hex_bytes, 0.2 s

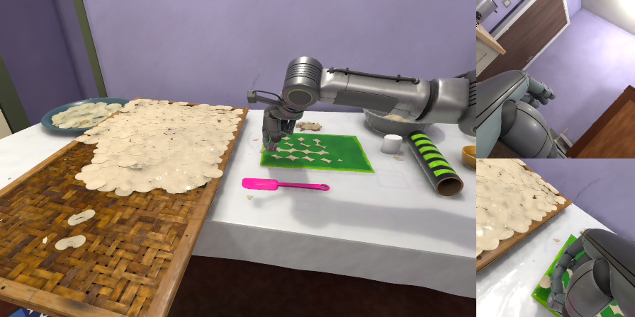R 78 369 664, -12 99 0, -4 0 100, 0, tips 20 50 128, 24 62 129, 7 53 74, -12 51 67, -26 49 61. L -170 198 -327, -77 2 64, 62 26 74, 114, tips 18 13 147, 25 -124 148, 5 -124 149, -15 -125 145, -33 -123 122. Camera 412, -1 51 86, 100 1 0

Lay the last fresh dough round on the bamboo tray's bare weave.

89E79979380987D7F3FFF800800800800800800800800800800800800800800800800800800800800800000800800800800800800800800800800800800800800800
